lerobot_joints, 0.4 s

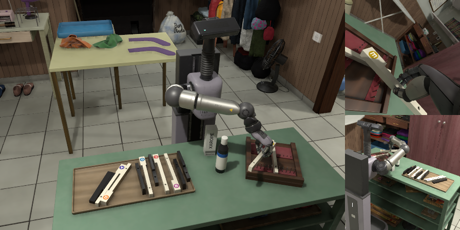R joints 120 20 73 88 -80 -52 29, 537 89 127, 2 0 -100, 77 64 1, 10, tips 13 27 104, 20 50 105, 5 50 105, -8 36 47. Torso joints 665. Base. Camera 1377 -507 945, -81 20 -55, 23 97 2
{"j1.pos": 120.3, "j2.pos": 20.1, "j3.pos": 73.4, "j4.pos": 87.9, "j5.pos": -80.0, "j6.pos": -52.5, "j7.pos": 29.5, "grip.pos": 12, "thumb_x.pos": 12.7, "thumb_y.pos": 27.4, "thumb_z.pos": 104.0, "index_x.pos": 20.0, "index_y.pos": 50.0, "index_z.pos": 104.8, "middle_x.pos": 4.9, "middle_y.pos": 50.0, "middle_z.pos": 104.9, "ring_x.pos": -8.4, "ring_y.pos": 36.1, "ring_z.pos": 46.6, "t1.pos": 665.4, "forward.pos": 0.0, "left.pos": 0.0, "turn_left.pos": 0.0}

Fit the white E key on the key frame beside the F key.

{"j1.pos": 111.3, "j2.pos": 6.5, "j3.pos": 79.9, "j4.pos": 80.3, "j5.pos": -75.6, "j6.pos": -48.6, "j7.pos": 11.4, "grip.pos": 0, "thumb_x.pos": 13.7, "thumb_y.pos": 41.1, "thumb_z.pos": 99.7, "index_x.pos": 18.8, "index_y.pos": 43.4, "index_z.pos": 103.1, "middle_x.pos": 4.4, "middle_y.pos": 43.4, "middle_z.pos": 102.2, "ring_x.pos": -8.4, "ring_y.pos": 36.1, "ring_z.pos": 46.5, "t1.pos": 665.8, "forward.pos": 0.0, "left.pos": 0.0, "turn_left.pos": 0.0}
